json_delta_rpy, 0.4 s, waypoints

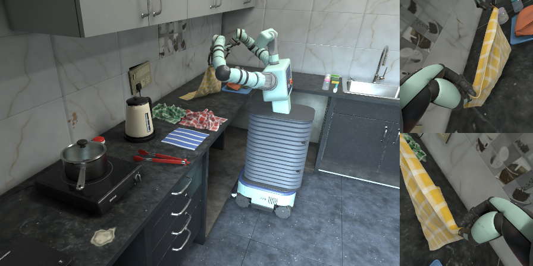R 474 -123 1116, 1 0 -100, 97 25 1, 0, tips 10 36 102, 18 46 105, 4 49 104. L 481 149 1116, 1 0 -100, -73 68 -1, 0, tips 8 -41 101, 19 -39 102, 3 -49 105. Base. Camera -186 2037 1597, 33 -83 -45, -93 -38 2

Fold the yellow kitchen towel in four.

{"right": {"position": {"x": -21.6, "y": 11.5, "z": 11.3}, "rotation": {"roll": 0.0, "pitch": 0.1, "yaw": 1.0}, "thumb": {"thumb_x": 6.3, "thumb_y": 23.6, "thumb_z": -12.6}, "index": {"index_x": -1.9, "index_y": -17.2, "index_z": -8.8}, "middle": {"middle_x": 0.3, "middle_y": -8.0, "middle_z": -3.5}}, "left": {"position": {"x": -22.1, "y": 14.3, "z": 11.4}, "rotation": {"roll": 0.0, "pitch": 0.3, "yaw": -1.3}, "thumb": {"thumb_x": 8.0, "thumb_y": -20.7, "thumb_z": -11.8}, "index": {"index_x": -2.6, "index_y": 8.2, "index_z": -5.0}, "middle": {"middle_x": 0.6, "middle_y": 10.3, "middle_z": -4.9}}}
